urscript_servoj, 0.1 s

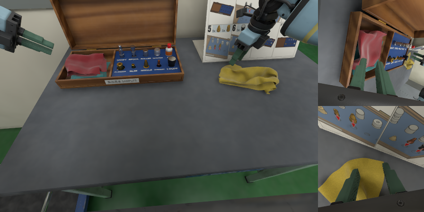R joints 131 40 -91 61 -87 87 -13, 680 -348 38, 11 6 -99, 57 -82 1, 44. L joints 117 42 -55 46 -69 92 12, 687 341 110, 18 -72 -67, 1 -68 73, 18. Torso joints 262. Base. Head -4 53. Camera 231 -5 354, 60 -4 -80, -7 -100 0
servoj([2.2833, 0.6964, -1.5834, 1.0672, -1.5201, 1.5221, -0.2341]) # right
rq_move(153) # right
servoj([2.0482, 0.7336, -0.9598, 0.8092, -1.2093, 1.5978, 0.2020]) # left
rq_move(212) # left
set_torso([0.262])
set_base([0.000, 0.000, 0.0000])
set_head([-0.0691, 0.9263])

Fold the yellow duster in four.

servoj([2.2858, 0.7227, -1.5789, 1.1256, -1.5304, 1.4916, -0.0623]) # right
rq_move(150) # right
servoj([2.0503, 0.7340, -0.9597, 0.8110, -1.2096, 1.5984, 0.2043]) # left
set_torso([0.261])
